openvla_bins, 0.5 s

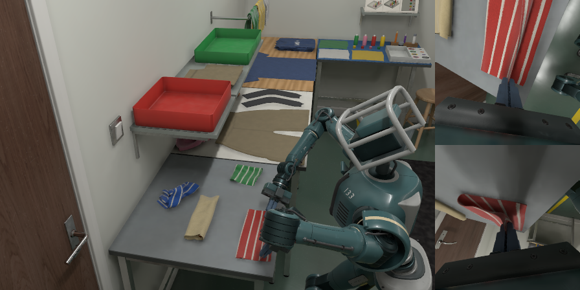R 201 281 1597, -41 87 -29, 90 44 6, 2. L 165 386 1425, -40 70 59, 89 45 7, 2. Base. Camera 1095, -3 -86 -51

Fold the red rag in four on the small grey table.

129 132 131 128 128 128 0 130 134 130 128 128 128 0 128 128 128
